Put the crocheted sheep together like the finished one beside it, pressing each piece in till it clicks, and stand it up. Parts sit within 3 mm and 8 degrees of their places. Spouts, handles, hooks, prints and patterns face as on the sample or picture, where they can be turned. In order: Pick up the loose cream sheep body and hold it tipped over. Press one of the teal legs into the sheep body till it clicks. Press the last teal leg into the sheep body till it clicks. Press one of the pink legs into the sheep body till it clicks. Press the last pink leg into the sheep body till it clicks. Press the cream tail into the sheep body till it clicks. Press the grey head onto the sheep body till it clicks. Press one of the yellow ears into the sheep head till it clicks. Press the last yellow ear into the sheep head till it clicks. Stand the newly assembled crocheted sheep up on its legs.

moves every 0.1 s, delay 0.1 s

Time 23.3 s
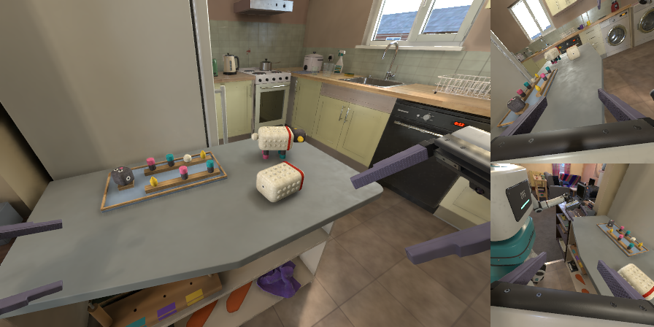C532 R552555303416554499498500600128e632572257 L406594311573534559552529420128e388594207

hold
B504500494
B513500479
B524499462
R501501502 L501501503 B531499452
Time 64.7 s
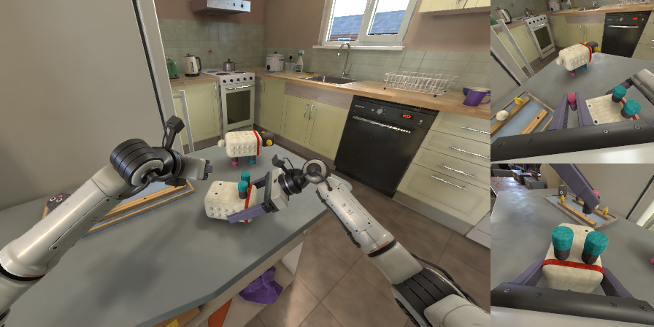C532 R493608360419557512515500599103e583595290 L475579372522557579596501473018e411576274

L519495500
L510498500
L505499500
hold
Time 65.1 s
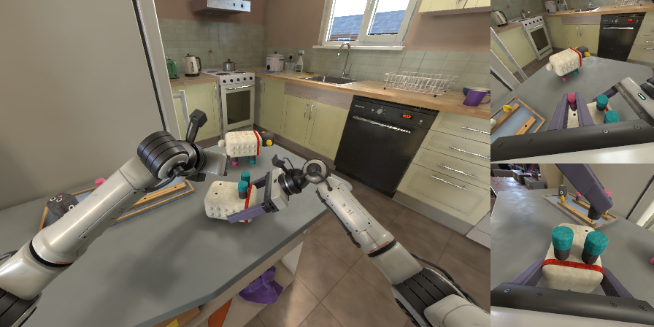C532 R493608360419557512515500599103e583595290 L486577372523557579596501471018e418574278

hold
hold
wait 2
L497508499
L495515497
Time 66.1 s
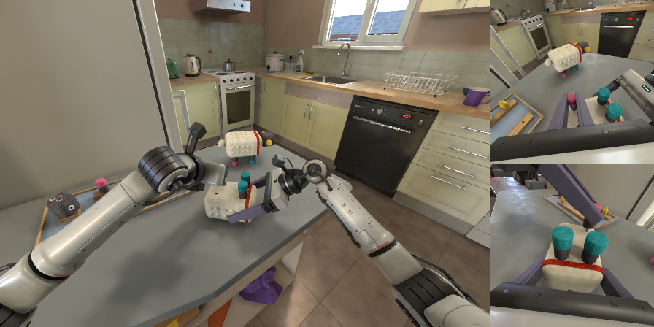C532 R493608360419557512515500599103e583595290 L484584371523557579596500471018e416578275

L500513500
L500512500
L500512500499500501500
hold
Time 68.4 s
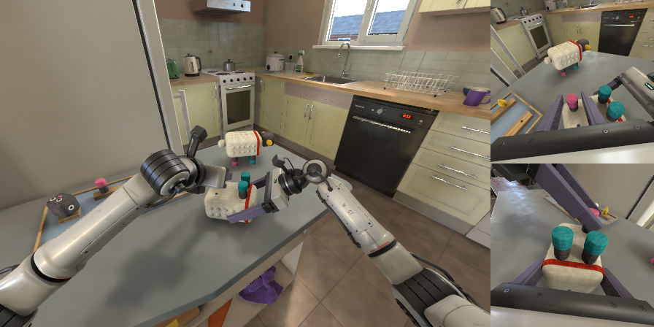C532 R493608359419557512515500599103e583595290 L484585371523558579596501471045e416578275

L496482493
L488474492500499500500
L478471493500498500500
L466472498500497500500
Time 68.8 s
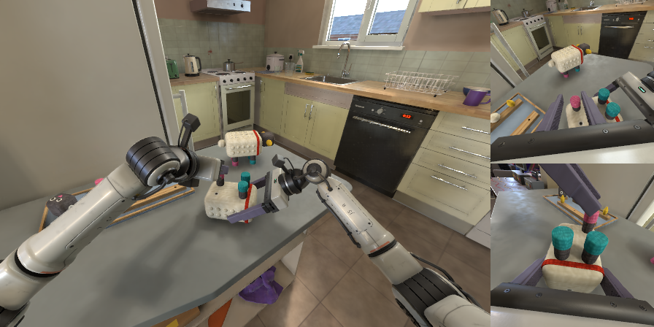C532 R493608359419557512515500599103e583595290 L481576368522557579596501473045e414576275

L457477503500495500500
L454481505501494500500
L453486505501495500500
L451492505500495500500
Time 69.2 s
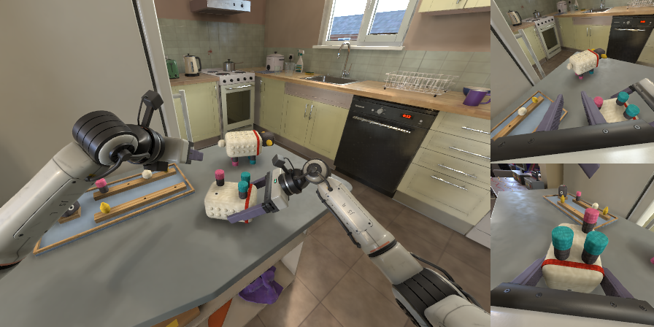C532 R493608359419557512515500599103e583595289 L462567368516557581598501479045e406571273

L450497505500494500500
L449503505501494500500
L449507505501494500500
L449508505500494500500
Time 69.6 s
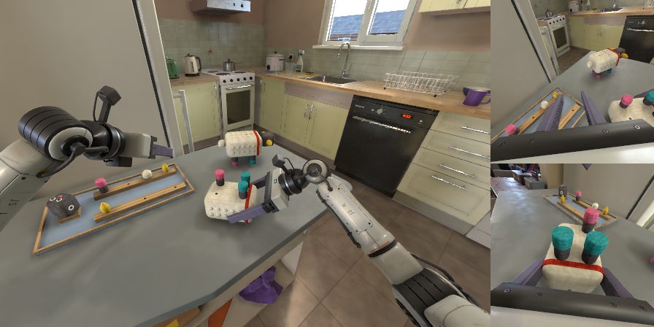C532 R493608359419557512515500599103e583595290 L440566370510556582599501488045e396569266

L450509505500494500500
L450511505501494500500
L451514504501494500500
L453517504501494500500
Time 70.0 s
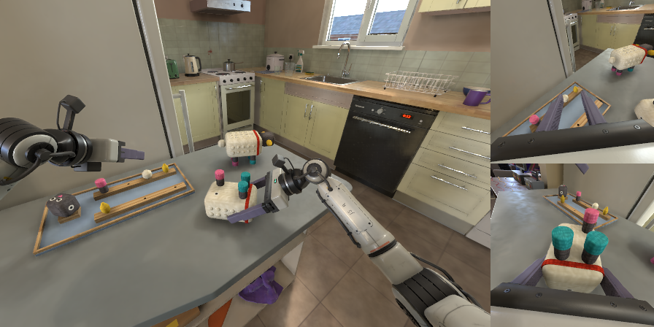C532 R493608359419557512515500599103e583595290 L417570373503555583600501497045e389570258

L455520504500495500500
L456523504500495500500
L457525504501495500500
L460527504501495500500
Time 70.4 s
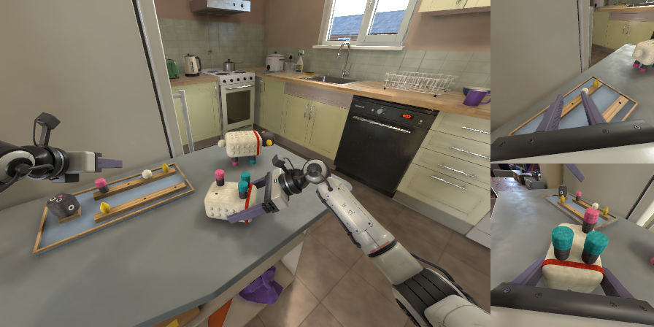C532 R493608359419557512515500599103e583595290 L397580374496555583600500504045e385572251

L464526503500495500500
L475519502500497500500
L485512501501498500500
L492507501
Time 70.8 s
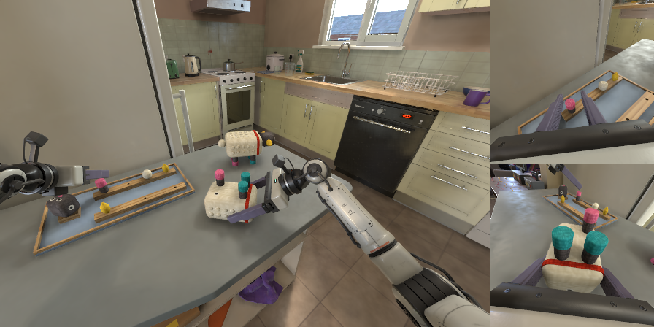C532 R493608359419557512515500599103e583595289 L384589375492555583600500510045e384574247

L496503501
hold
hold
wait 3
R500502500 L500507502
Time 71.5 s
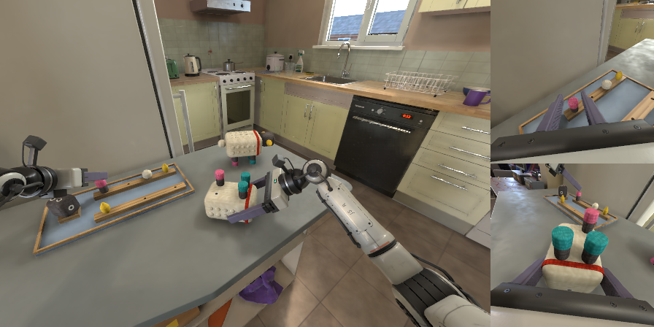C532 R493608359419557512515500599103e583595290 L382591375491554584599500511045e384575247

L500514505
R500503500 L499518508
L499518508
L499516507
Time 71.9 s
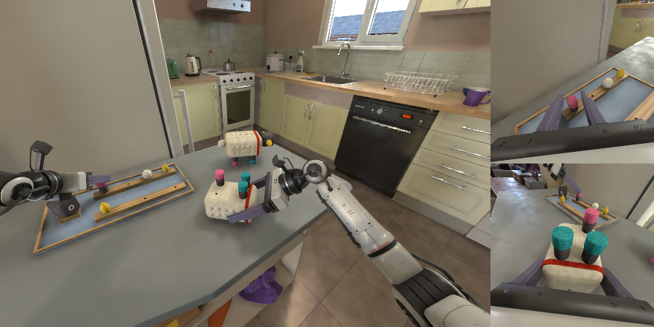C532 R493608360419557512515500599103e583595290 L382596378491554584599500510045e385576248

L500513505
L500507503
L500503501
hold
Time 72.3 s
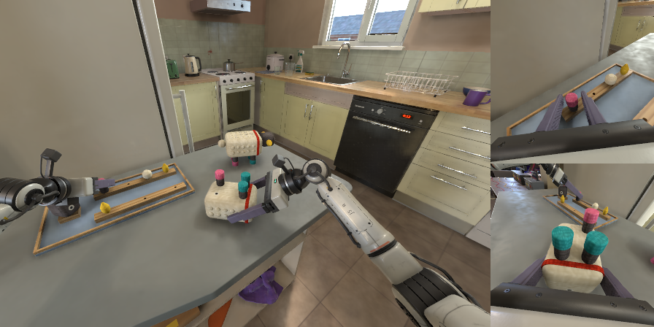C532 R493608360419557512515500599103e583595290 L382601380491554584599500510045e387578249

hold
L500500500499500500460
L500500500499500500460
L500500500500500500460
L500500500500500500464
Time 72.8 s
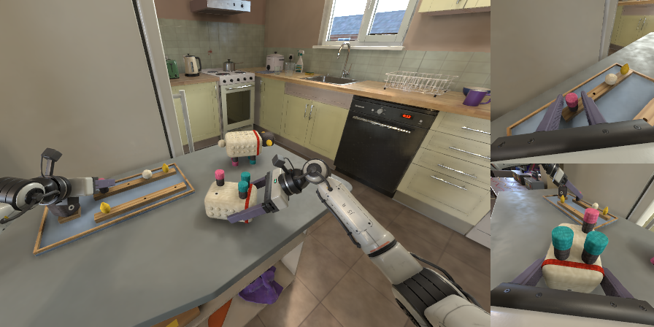C532 R493608360419557512515500599103e583595290 L382601380491555583599500511036e387578250

hold
hold
hold
hold
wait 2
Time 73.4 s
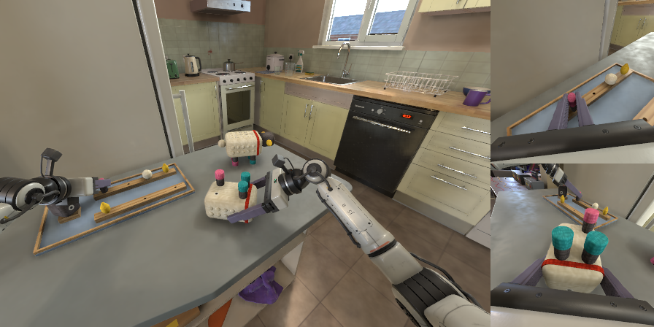C532 R493608360419557512515500599103e583595290 L382601380491555583599500511017e387578250

L500492500
L502483500
L513479498500501500500
L527481495500503500500
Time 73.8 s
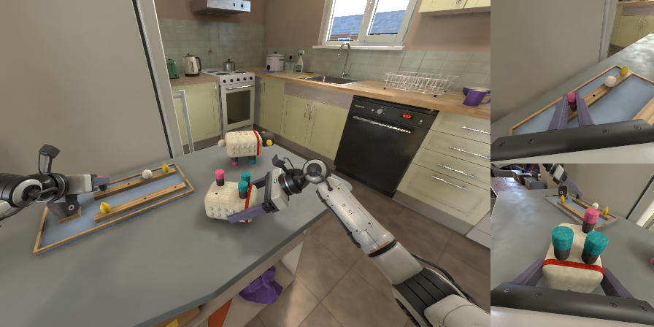C532 R493608360419557512515500599103e583595290 L382597380491555583599500510017e386576250

L540486493500505500500
L548490491500506500500
L552492490500506500500
L553492491500506500500
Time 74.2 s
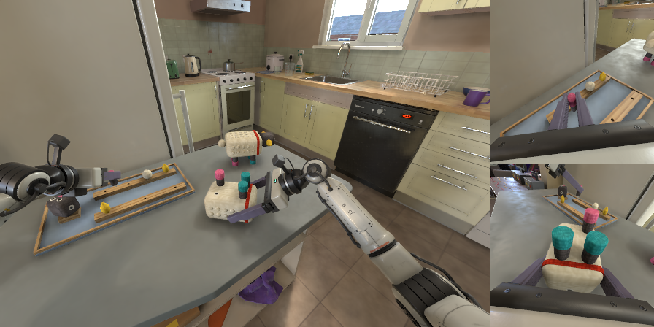C532 R493608360419557512515500599103e583595290 L398591377496554584600500504017e387577250

L553492491500506500500
L552492490500506500500
L552492490500506500500
L552491491500506500500
